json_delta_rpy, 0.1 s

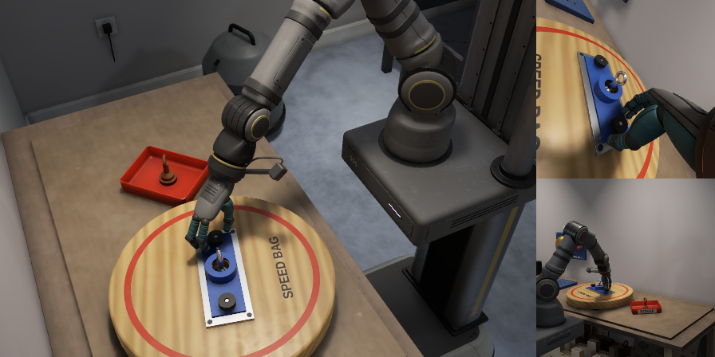R 527 72 955, 0 0 -100, 92 40 0, 42, tips 13 12 105, 18 66 105, 3 66 105. Base. Camera 706 725 1752, -28 -65 -70, -91 42 -2

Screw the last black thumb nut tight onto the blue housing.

{"arm": {"position": {"x": 0.4, "y": 0.0, "z": -0.5}, "rotation": {"roll": 0.0, "pitch": 0.0, "yaw": -2.0}, "grip": 0.27, "thumb": {"thumb_x": 0.0, "thumb_y": 5.3, "thumb_z": 0.0}, "index": {"index_x": 0.0, "index_y": -4.1, "index_z": 0.0}, "middle": {"middle_x": -0.8, "middle_y": -5.1, "middle_z": 0.0}}}
